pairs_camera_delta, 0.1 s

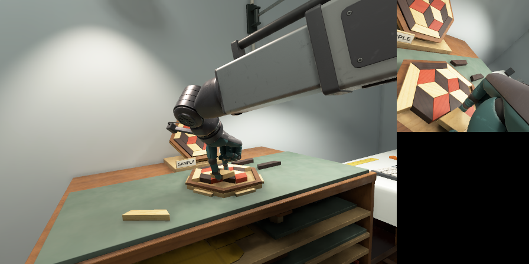R 70 109 568, 14 96 23, 58 -27 77, 12, tips 15 22 122, 15 66 123, 7 33 70, -8 29 64, -17 31 56. Base. Camera 1077, -6 -99 -13

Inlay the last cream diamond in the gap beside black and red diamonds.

position x=+1 y=+3 z=+0 rotation rx=+0.1 ry=+0.5 rz=+0.0 grip=-12 thumb thumb_x=+1 thumb_y=+13 thumb_z=-4 index index_x=+2 index_y=-11 index_z=-3 middle middle_x=+0 middle_y=+0 middle_z=+0 ring ring_x=+0 ring_y=+0 ring_z=-1 little little_x=+0 little_y=+0 little_z=+1 | base forward=+0 left=+0 turn_left=+0.0
